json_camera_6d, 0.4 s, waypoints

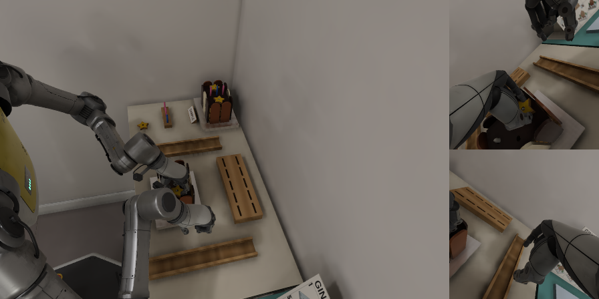R -83 244 995, -8 65 76, 97 -14 22, 38, tips 12 13 134, 16 88 135, 7 47 80, -11 43 71. L -171 151 1134, -8 67 74, -100 -9 -3, 14, tips 15 -30 133, 16 -71 135, 7 -49 68, -11 -47 60. Base. Camera 1105, 8 -65 -75
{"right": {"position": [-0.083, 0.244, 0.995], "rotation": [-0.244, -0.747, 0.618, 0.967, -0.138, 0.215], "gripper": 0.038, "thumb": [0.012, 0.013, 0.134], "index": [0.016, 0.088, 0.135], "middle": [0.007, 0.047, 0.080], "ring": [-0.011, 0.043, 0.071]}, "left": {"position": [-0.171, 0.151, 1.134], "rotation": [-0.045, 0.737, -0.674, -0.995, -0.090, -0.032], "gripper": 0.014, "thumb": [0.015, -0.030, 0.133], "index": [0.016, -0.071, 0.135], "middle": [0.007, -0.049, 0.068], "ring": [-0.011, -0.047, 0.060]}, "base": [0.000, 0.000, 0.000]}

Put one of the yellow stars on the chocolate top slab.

{"right": {"position": [-0.083, 0.244, 0.995], "rotation": [-0.245, -0.747, 0.618, 0.967, -0.138, 0.215], "gripper": 0.038, "thumb": [0.013, 0.013, 0.134], "index": [0.016, 0.089, 0.135], "middle": [0.007, 0.047, 0.079], "ring": [-0.011, 0.044, 0.071]}, "left": {"position": [-0.171, 0.152, 1.136], "rotation": [-0.045, 0.738, -0.673, -0.995, -0.090, -0.033], "gripper": 0.016, "thumb": [0.015, -0.029, 0.133], "index": [0.016, -0.073, 0.135], "middle": [0.007, -0.049, 0.067], "ring": [-0.011, -0.047, 0.060]}, "base": [0.000, 0.000, 0.000]}
